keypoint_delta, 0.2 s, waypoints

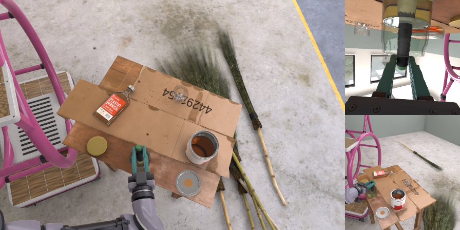R -38 789 197, -13 26 96, -99 0 -14, 24. Camera 1624, 9 92 39, 100 -10 0

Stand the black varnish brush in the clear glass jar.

R500500500510500501489500498
